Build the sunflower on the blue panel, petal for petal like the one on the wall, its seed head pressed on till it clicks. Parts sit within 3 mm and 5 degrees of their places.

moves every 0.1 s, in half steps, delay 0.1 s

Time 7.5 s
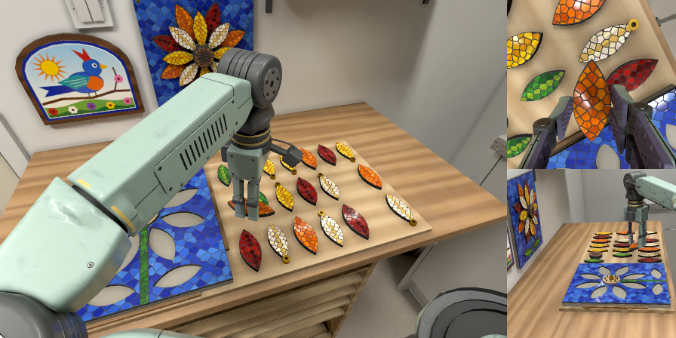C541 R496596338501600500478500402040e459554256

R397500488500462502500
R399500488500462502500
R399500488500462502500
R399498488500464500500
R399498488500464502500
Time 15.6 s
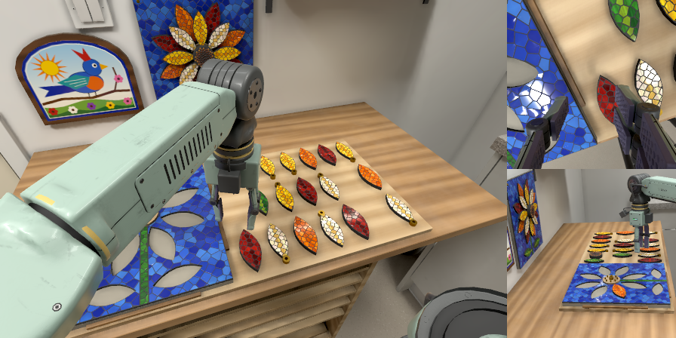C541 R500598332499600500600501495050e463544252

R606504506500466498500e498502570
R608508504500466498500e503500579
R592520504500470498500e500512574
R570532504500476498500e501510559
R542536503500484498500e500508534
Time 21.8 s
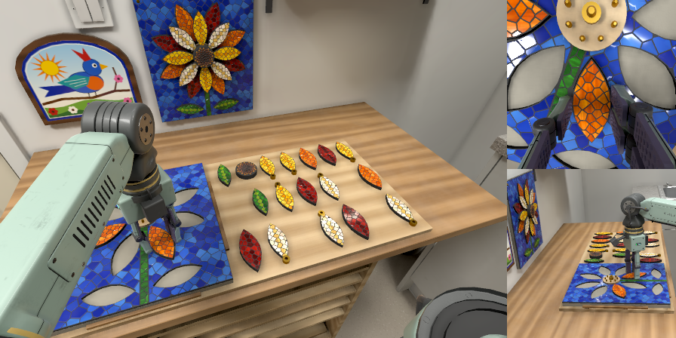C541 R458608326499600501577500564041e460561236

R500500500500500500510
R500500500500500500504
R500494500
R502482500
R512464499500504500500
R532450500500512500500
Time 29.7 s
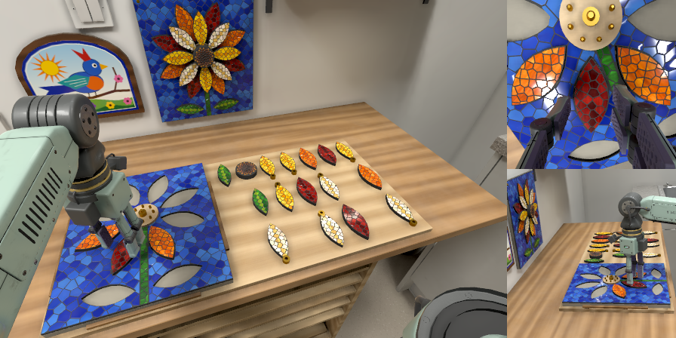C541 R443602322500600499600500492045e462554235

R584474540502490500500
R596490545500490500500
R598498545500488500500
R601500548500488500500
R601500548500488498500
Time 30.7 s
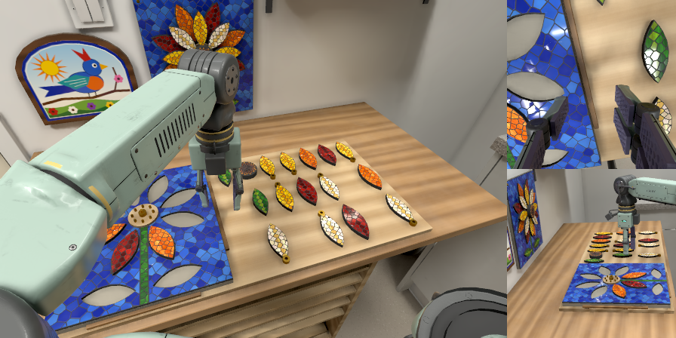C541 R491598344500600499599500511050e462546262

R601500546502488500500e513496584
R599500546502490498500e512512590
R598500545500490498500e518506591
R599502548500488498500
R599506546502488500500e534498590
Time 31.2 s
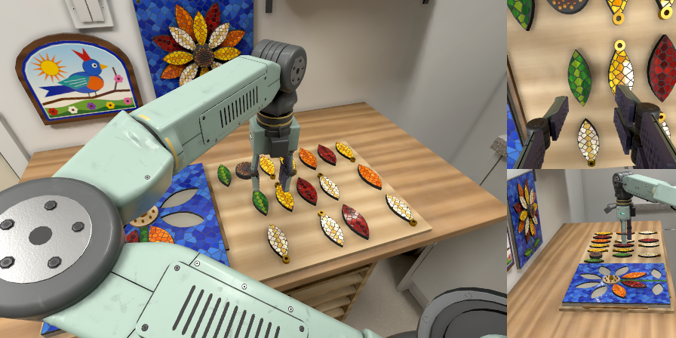C541 R517598356500600499598500521050e467545285

R588514542502490500500e528522588
R571528534500492498500e524528573
R548536524500494498500e517518546
R525532511e508512521
R510522503502498500500
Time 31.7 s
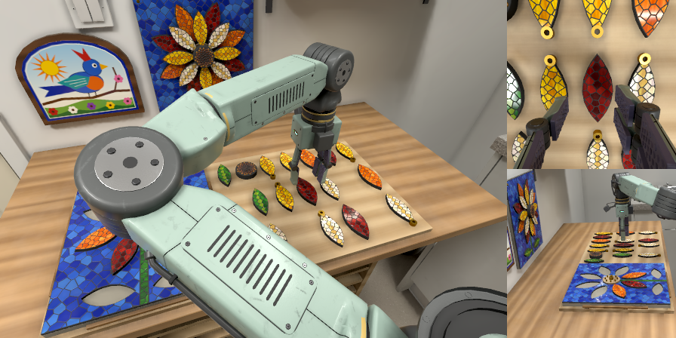C541 R535604365500600499596500529050e473549301

hold
hold
R498500500
hold
hold
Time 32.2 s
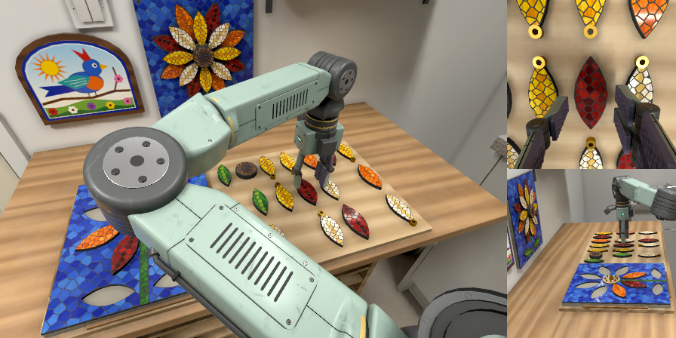C541 R536606365500600500596500529050e473549301

R500506500
R500514502
R500520502
R500520502500498500500
R500518500
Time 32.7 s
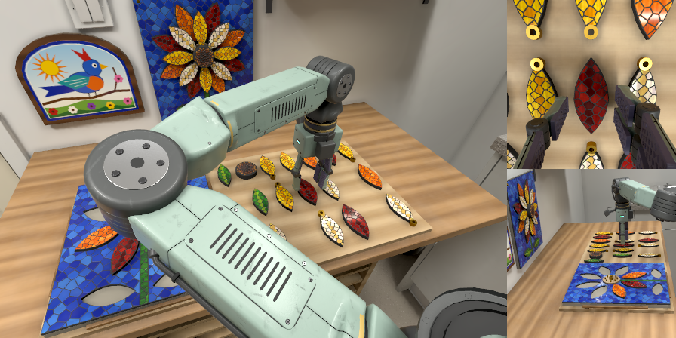C541 R536609365500600500596500529050e472551301

R500514500
R500510500
R500506500
hold
hold
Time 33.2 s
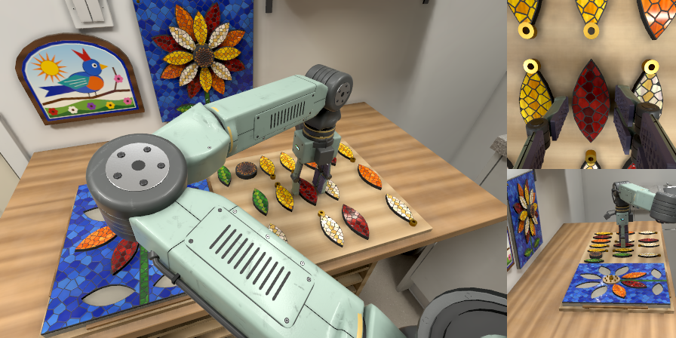C541 R536612365500600500595500530050e472552301

R500500500500500500484
hold
hold
hold
hold
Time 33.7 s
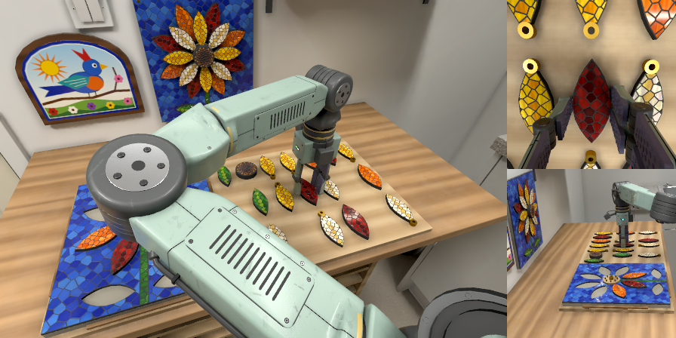C541 R536612365500600500595500530041e472552301

hold
R498498500
R500486500500500500504
R498470500
R488446501500504500500
R470430499500508500500
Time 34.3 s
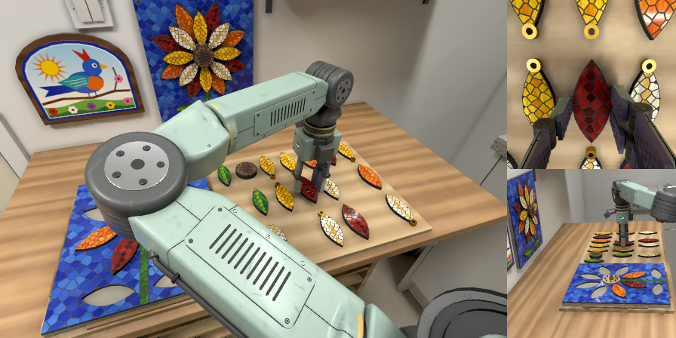C541 R535608365500600500595500530041e472549300

R438440499500512500500
R409460500500512500500
R391482500498512500500
R389494500500514500500
R391500500500514500500
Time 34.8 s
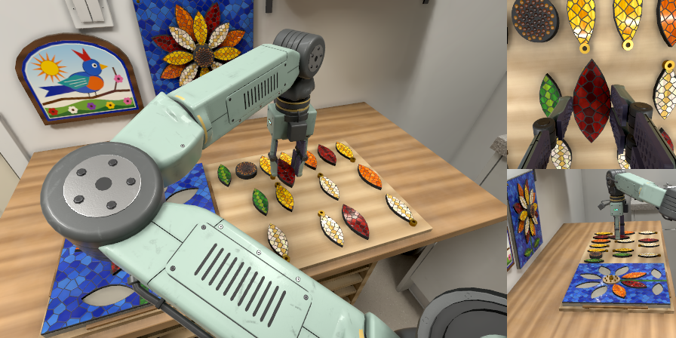C541 R515596365501600500598499520041e467550288

R389502500500512502500
R387500499500512502500
R388500497500512502500
R390500498500514502500
R389500500500514502500
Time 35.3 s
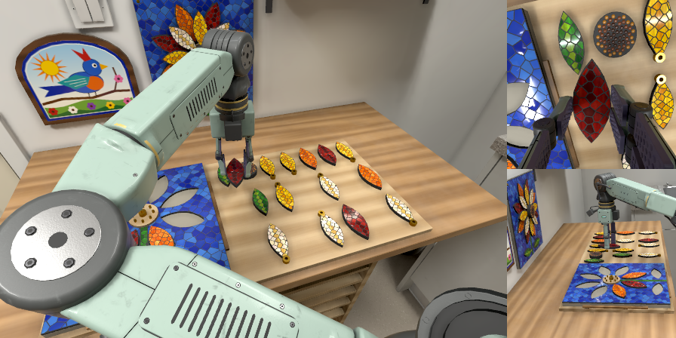C541 R487596365501600500600499508041e462554279

R389500500500512500500e494502481
R389502500502512500500e498490484
R389502500502512502500e499492490
R395506500502512502500
R411520500500512502500
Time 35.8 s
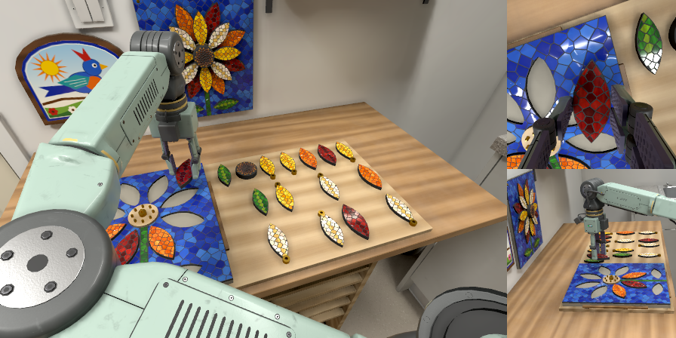C541 R458597364501600500600499497041e461554276

R434532501500510502500
R464532502500506502500
R484528502
R496516502
hold
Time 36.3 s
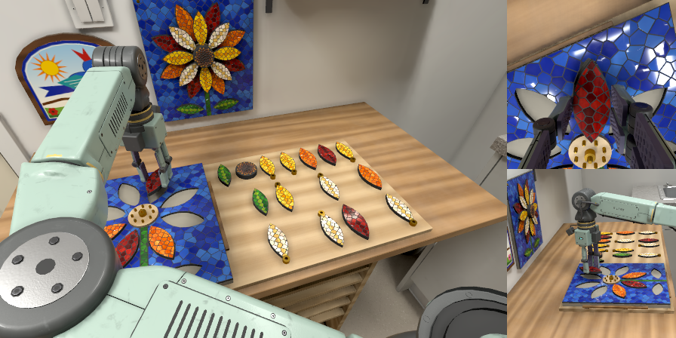C541 R446604364500600500600500491041e460558277

hold
hold
R500502500
R500506500502500500500
R498510500
R498512500
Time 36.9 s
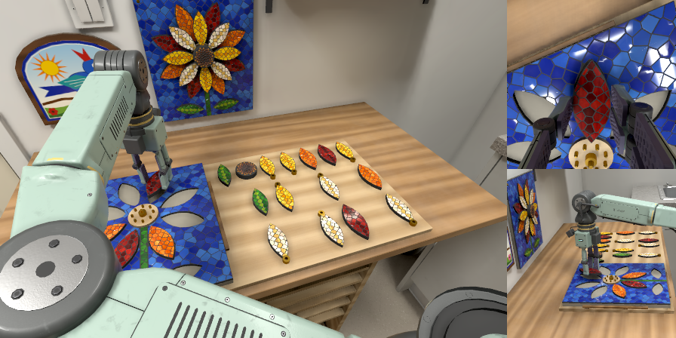C541 R446605364500600501600500491041e460559276

R498512500
R500510500
R500508500
R500508500
R500506500
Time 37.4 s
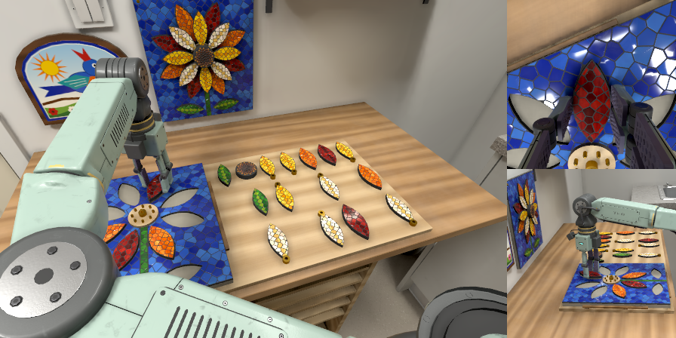C541 R445608364500600501600500491041e460560276

R500504500
R500502500
hold
hold
hold
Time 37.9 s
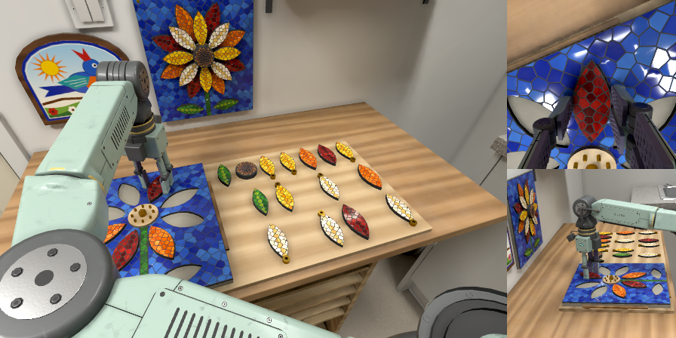C541 R445609364500600501600500491041e460561276

R500500500500500500510
R500500500500500500504
R500492500
R502480500
R514464504500498500500
R533450510500494500500
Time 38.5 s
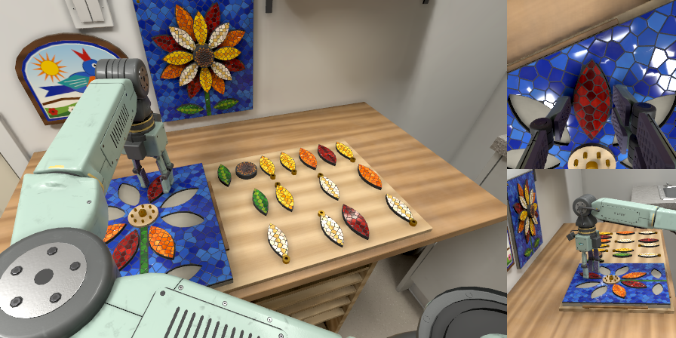C541 R446606364500600501600500491045e460559276

R558452521500490500507
R583468530500490500500
R597488533500490500500
R605498536500488498500
R605500536500488498500
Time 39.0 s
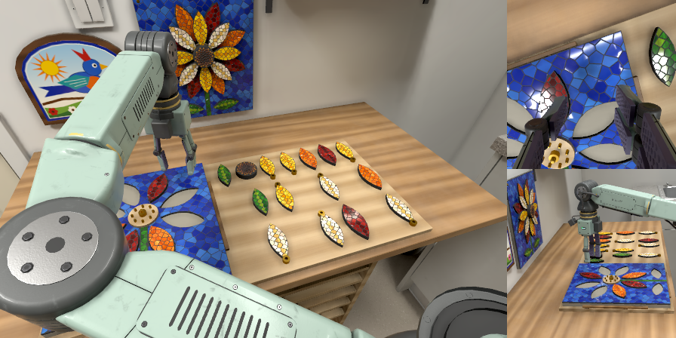C541 R464598371500600501600500500052e463554283

R603500536500488500500
R603500534500488500500
R601500534500488498500
R603500536500490498496
R603500536500490500500
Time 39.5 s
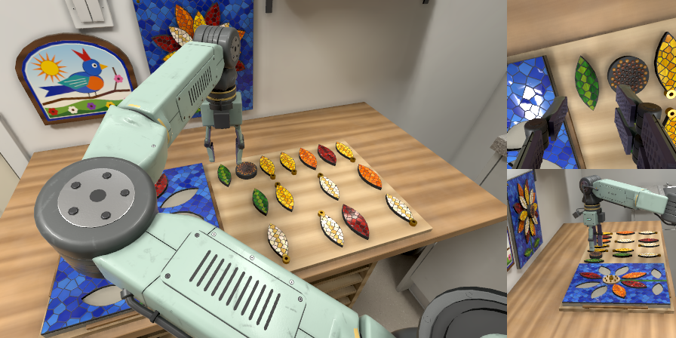C541 R491598380500600501599500511051e469551295

R603500536500488500500
R603500536500488500500
R605500536500488498500
R601500536500490498500
R601502534500490498500
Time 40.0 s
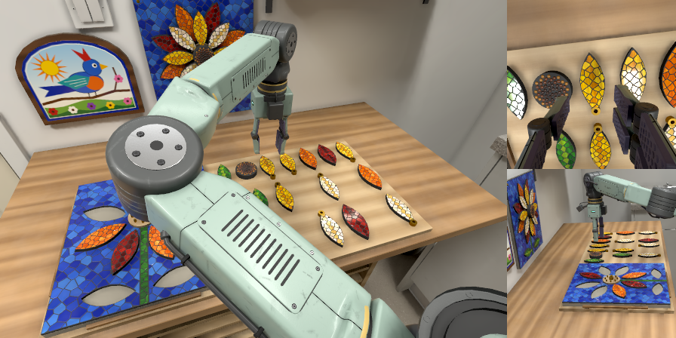C541 R515598388500600500598500520048e477548307

R599506533500488500500
R589516530500490500500
R572528524500492500500
R545536515500494500500
R523532509
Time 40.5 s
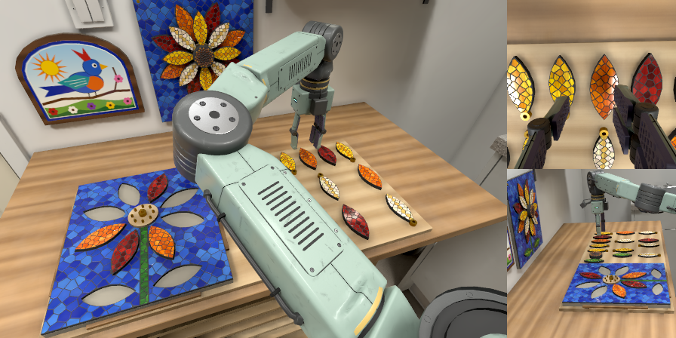C541 R540602397500600500596501529048e491549322

R508522503
hold
hold
hold
R500506500
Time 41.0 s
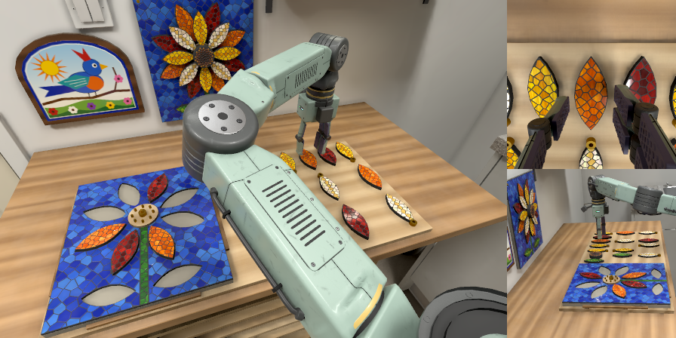C541 R541606397500600500595500530048e491550323

R500514500
R498520500
R498520500
R500518500
R500516500
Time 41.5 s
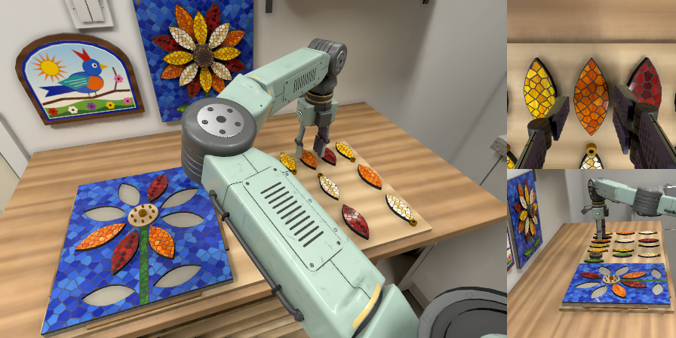C541 R541610397500600500596500530048e490552323

R500510500
R500506500
hold
R500502500500500500486
hold
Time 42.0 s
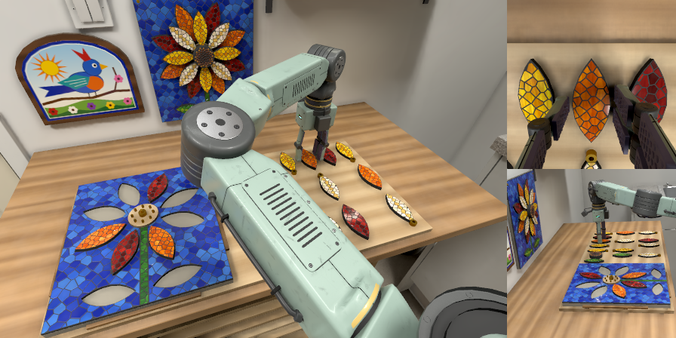C541 R541612397500600500595500530048e490553323

R500500500
hold
hold
hold
R500492500
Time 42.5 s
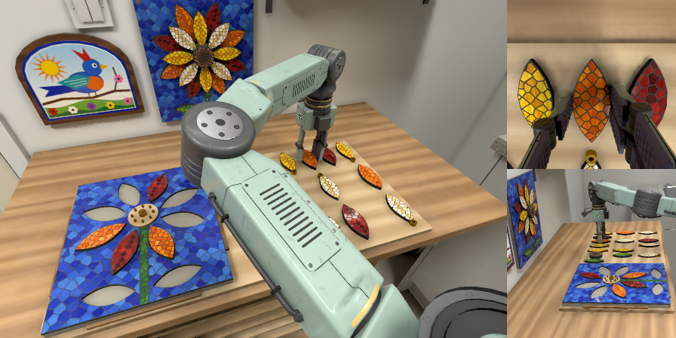C541 R541612397500600500595500530040e490553323

R500478500500500500504
R492454497500498500500
R479432494500494500500
R451430484500490500500e479476469
R421450473500490500500
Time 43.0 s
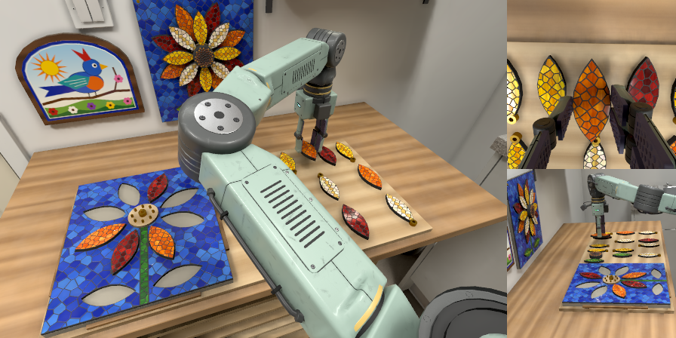C541 R537600396500600500594500533041e489548320

R399476464500490500500
R389490463500490500500
R389498463498490500500
R389502463498490500500
R393502464500490500500
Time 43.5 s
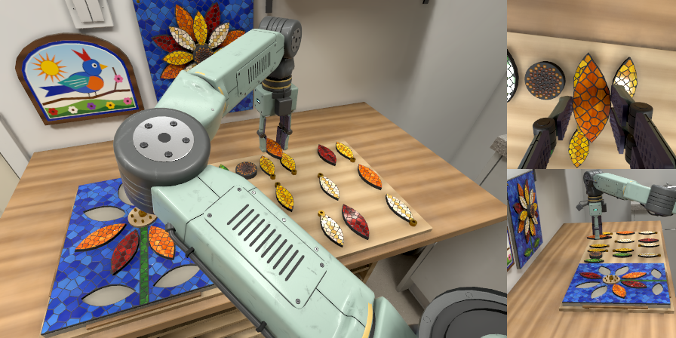C541 R509596387500600500591500541041e475547304

R393500464500490500500
R391498464500490500500
R391500464500490502500
R390500461500488502500
R392500462498488500500
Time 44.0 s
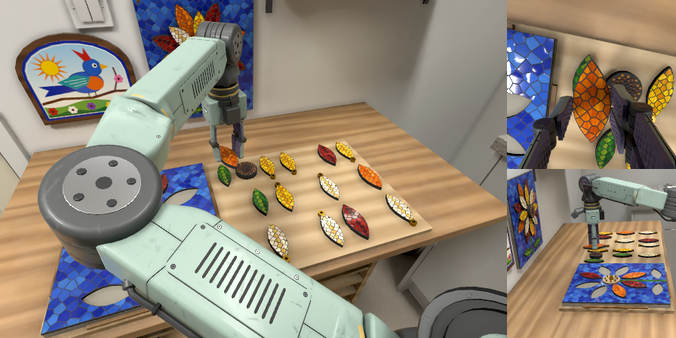C541 R482597377500600501587500550041e467549289

R389500463498490500500
R393500466500490502500
R391500464500490502500
R391500464500490500500
R391502464500490500500
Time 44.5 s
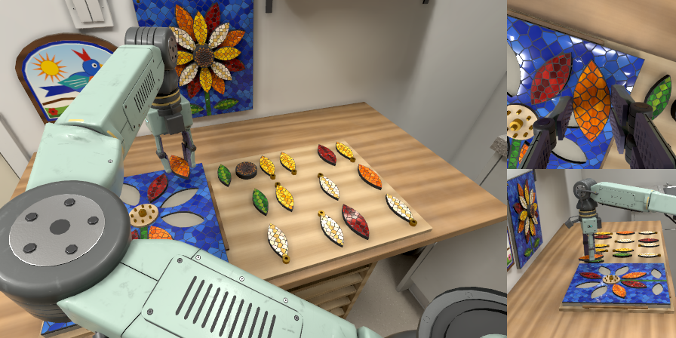C541 R454596368501600500582499557041e463551279

R391504464500490502500
R401512465500490502500
R421524473500492502500
R446532482500494502500
R471534491
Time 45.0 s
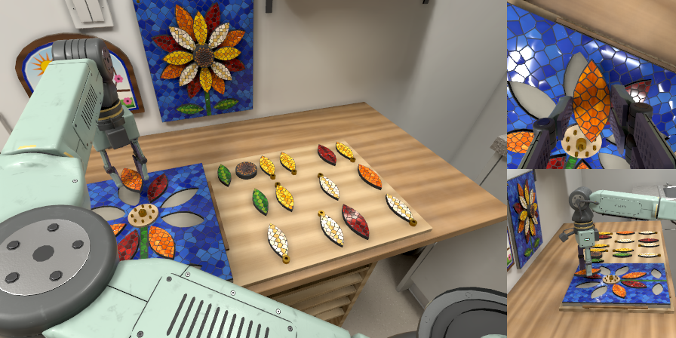C541 R431601360500600500577500564041e461554276

R490524497
hold
R500502500
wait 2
R500502500
R500506500502500500500
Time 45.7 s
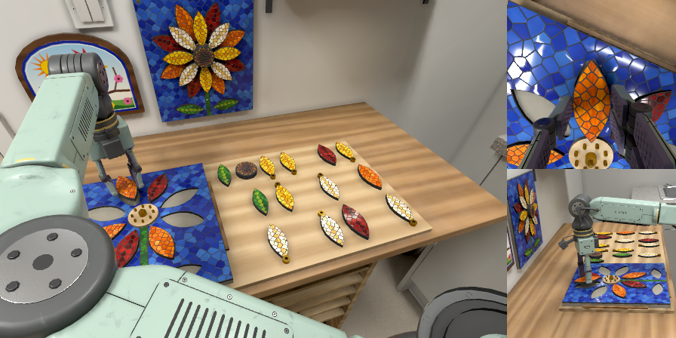C541 R430604359500600500577500564041e461556275

R500510500
R498510500
R498510500
R500510500
R500510500
